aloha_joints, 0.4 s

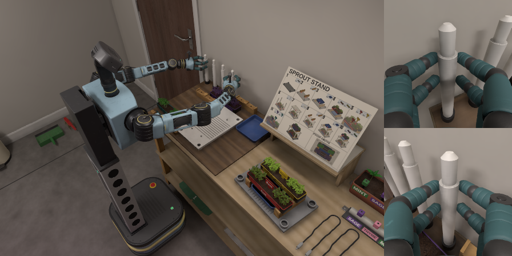R joints 81 17 -107 45 45 15 139, 769 -38 173, 75 63 -19, 65 -76 0, 21, tips 19 -17 132, 19 21 131, -19 20 131, -19 -18 131. L joints 53 35 -52 61 103 -12 43, 768 222 172, 89 -41 -19, -42 -91 0, 21, tips 19 18 132, 19 -19 132, -19 -20 131, -19 19 131. Torso joints 643. Base. Camera -256 -1144 1254, 38 61 -70, 79 -61 -10
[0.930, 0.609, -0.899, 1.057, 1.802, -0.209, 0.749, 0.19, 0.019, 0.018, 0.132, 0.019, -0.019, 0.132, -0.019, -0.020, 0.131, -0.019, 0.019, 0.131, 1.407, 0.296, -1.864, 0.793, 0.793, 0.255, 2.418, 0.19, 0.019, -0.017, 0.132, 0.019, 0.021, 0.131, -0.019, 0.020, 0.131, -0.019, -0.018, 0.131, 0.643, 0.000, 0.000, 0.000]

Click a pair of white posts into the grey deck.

[0.930, 0.608, -0.899, 1.056, 1.802, -0.210, 0.748, 0.02, 0.019, -0.009, 0.117, 0.019, 0.018, 0.109, -0.019, 0.016, 0.110, -0.019, -0.016, 0.110, 1.407, 0.296, -1.865, 0.792, 0.793, 0.255, 2.419, 0.02, 0.019, 0.015, 0.113, 0.019, -0.022, 0.101, -0.019, -0.023, 0.100, -0.019, 0.024, 0.101, 0.643, 0.000, 0.000, 0.000]
